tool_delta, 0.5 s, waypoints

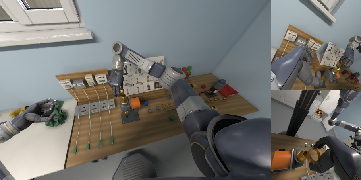R -94 426 362, 0 100 0, -24 0 -97, 51, tips 15 14 124, 24 79 125, 6 79 125, -10 43 56, -22 42 51. L -374 389 218, 90 30 31, 33 0 -94, 30, tips 16 -16 107, 16 -78 107, 6 -44 74, -10 -40 66, -22 -39 59. Base. Head -14 49. Camera 788, 0 75 66, 100 0 0

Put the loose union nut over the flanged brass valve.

R522502535500501500485t501523496i499488499m501490498r500500500l500500500 L501501502500500500501t500500500i500500500m500500500r500500500l500500500 B500500500
